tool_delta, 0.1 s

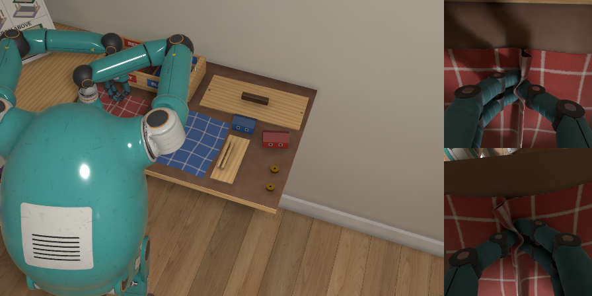R -374 1326 1224, 0 100 1, -93 0 37, 0, tips 0 -8 146, 12 3 146, -12 4 147. L -315 1327 1385, 0 100 0, 93 0 -36, 0, tips 0 6 146, 12 -5 147, -12 -6 147. Base. Camera 1349, 3 75 66, 100 -4 0

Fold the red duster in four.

R500499477500500500500t500529481i500478487m500477487 L500501476500500500500t500470480i500523487m500524487 B500500500
